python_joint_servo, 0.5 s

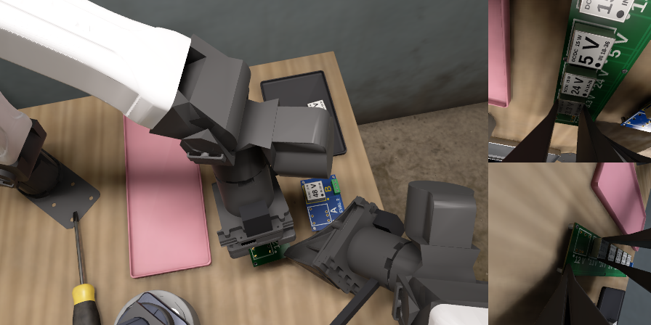R joints 29 -15 162 0 49 42, 176 -81 18, 4 78 -63, -3 63 78, 0. L joints 64 12 112 46 70 -62, 185 -12 27, -24 -30 -92, 78 -62 -1, 24. Camera 76 -133 562, 29 30 -91, 58 -81 -9
right.servo_j([0.512, -0.269, 2.826, -0.002, 0.849, 0.728])
right.gripper.move(0.000)
left.servo_j([1.122, 0.217, 1.954, 0.798, 1.218, -1.087])
left.gripper.move(0.024)

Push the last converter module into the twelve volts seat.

left.servo_j([1.121, 0.220, 1.946, 0.812, 1.220, -1.090])
left.gripper.move(0.039)
